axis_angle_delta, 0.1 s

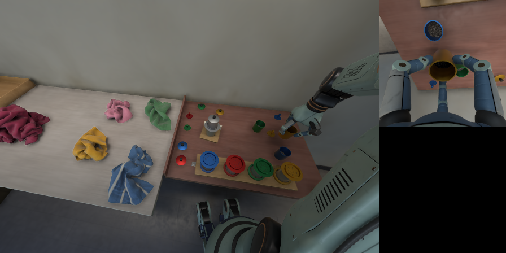R 338 -284 949, 0 0 -100, 76 65 0, 46, tips 0 -30 146, 26 15 146, -28 16 146. Base. Camera 51 203 1426, 60 -6 -80, -10 -100 0

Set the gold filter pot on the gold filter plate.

position: -5.0 1.4 0.7; rotation: 0.29 0.95 0.11 0.5; gripper: 3.1; thumb: 0.0 0.8 -0.3; index: -1.0 -0.6 -0.4; middle: 1.1 -0.6 -0.4
